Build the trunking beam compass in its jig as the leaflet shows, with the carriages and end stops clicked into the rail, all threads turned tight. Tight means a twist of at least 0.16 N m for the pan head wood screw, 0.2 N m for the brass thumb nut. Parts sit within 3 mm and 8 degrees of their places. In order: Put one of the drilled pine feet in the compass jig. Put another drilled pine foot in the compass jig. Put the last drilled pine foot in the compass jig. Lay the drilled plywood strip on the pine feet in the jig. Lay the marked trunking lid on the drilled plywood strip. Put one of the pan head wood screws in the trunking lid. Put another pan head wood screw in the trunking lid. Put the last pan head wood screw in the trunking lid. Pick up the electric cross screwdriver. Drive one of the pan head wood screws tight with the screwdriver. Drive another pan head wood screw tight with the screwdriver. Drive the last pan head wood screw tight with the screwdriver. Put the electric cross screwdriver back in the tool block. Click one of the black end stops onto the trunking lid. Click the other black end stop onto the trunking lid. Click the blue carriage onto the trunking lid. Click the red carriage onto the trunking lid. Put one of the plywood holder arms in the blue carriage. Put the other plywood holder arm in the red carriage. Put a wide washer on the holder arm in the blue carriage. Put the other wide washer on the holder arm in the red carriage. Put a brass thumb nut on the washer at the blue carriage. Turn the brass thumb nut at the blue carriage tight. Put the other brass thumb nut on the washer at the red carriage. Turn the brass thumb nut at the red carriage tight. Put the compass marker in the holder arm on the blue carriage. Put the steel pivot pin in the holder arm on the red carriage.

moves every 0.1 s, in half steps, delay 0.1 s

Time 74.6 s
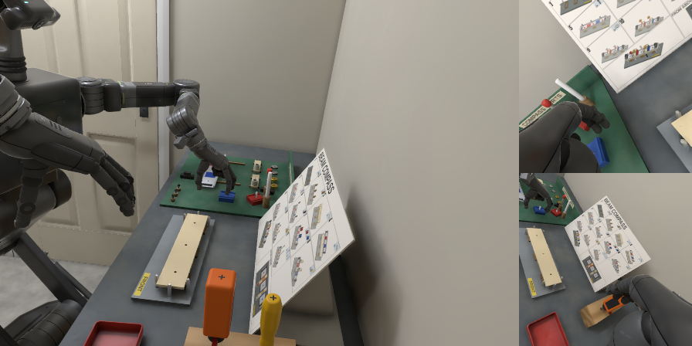C526 R445568350500600500584500554096t515488623i521606624m504606625r487607622l472604602e363562341 L479631491500600500400500505072t515497625i524410626m507409626r490460566l478460560e441580569

L488498614
L484498612
L482498610
L482498612
L482498610
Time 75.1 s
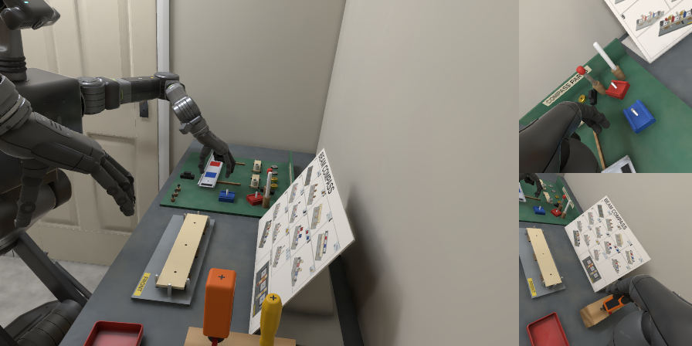C526 R445568350500600500584500554096t515488623i521606624m504606625r487607622l472604602e363562341 L476631520500600500400500506072t515497625i524410626m507409626r490460566l478460560e418580592

L482498608
L484498604
L486500594
L488502576e434500516
L492510552
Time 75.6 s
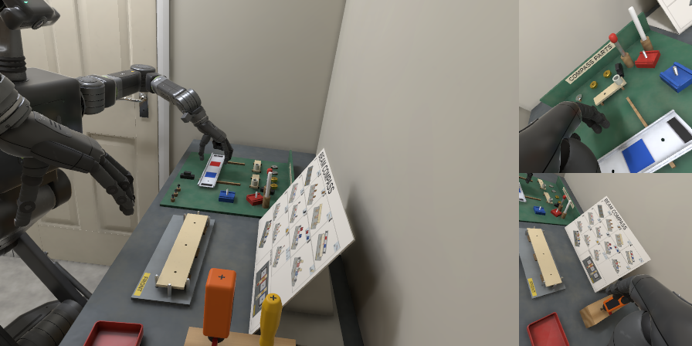C526 R445568351500600500584500554096t515488623i521606624m504606625r487607622l472604602e363562341 L472631547500600500400500505072t515497625i524410626m507409626r490460566l478460560e393578603

L496512532
L496512514
hold
hold
hold
hold
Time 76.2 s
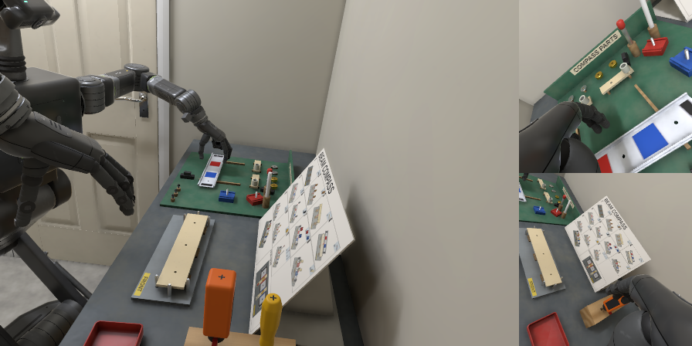C526 R445568350500600500584500554096t515488623i521606624m504606625r487607622l472604602e363562341 L471633553500600500400500505072t515497625i524410626m507409626r490460566l478460560e386578604

hold
hold
L502498496
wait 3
L498514500
L498528500
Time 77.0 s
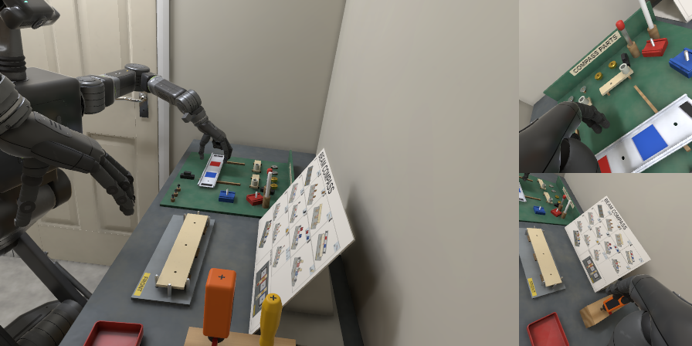C526 R445568350500600500584500554096t515488623i521606624m504606625r487607622l472604602e363562341 L472633552500600500400500505072t515497625i524410626m507409626r490460566l478460560e387578604

L500536500502500500500
L500536500
L500530500
L500522500
L498512500
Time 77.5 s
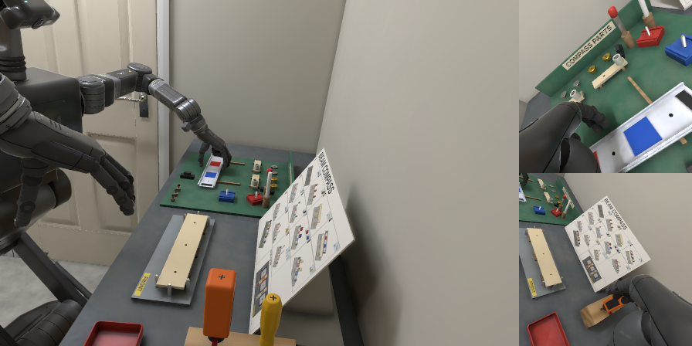C526 R445568350500600500584500554096t515488623i521606624m504606625r487607622l472604602e363562341 L472642552500600501400500506072t515497625i524410626m507409626r490460566l478460560e388578604

hold
hold
hold
Lt500496500i500503500m500505500
hold
Lt500496500i500503500m500505500
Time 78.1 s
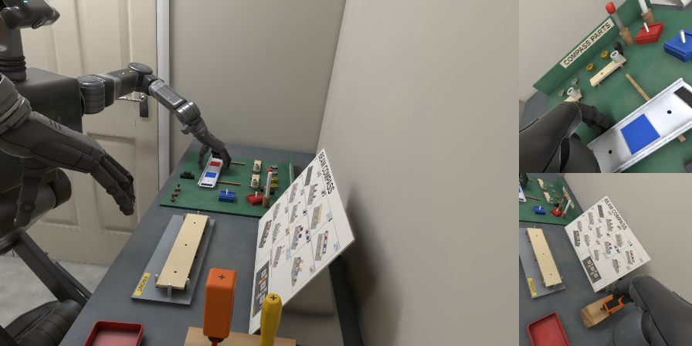C526 R445568350500600500584500554096t515488623i521606624m504606625r487607622l472604602e363562341 L471643552500600501400500505068t515495625i524411626m507412626r490460566l478460560e388578604

L500498500t499496500i500504500m500505500
Lt499496500m500505500
Lt500496500i500504500m500505500
Lt500496500i500504500m500505500
Lt500501500i500504500m500501500
